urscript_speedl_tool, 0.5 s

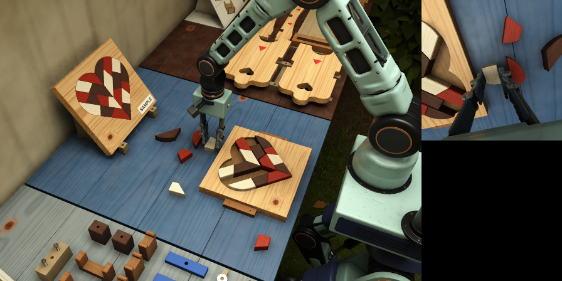R 10 899 892, 0 100 0, -91 0 41, 31. Base. Camera 1735, 1 71 70, 100 -1 0

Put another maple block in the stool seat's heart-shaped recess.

speedl(in_tool([-0.001, -0.001, -0.052, 0.00, 0.00, -0.02]), a=5)
rq_move(209)
set_base([0.000, 0.000, 0.000])
